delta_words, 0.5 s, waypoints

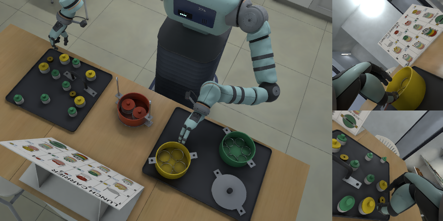R -370 1013 875, 1 100 0, -78 0 -62, 17, tips 13 18 104, 13 60 106, 5 37 62. L 149 1034 469, -24 86 -46, 41 52 75, 26, tips 13 -20 104, 18 -59 105, 3 -59 105. Base. Camera 1125, 7 87 49, 100 -8 0

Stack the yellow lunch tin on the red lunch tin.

R left 4 down 34 away 4 tipaway 0 open 1t500500500i499500500m500500500 L right 0 open 1t500500500m500500500 B500500500
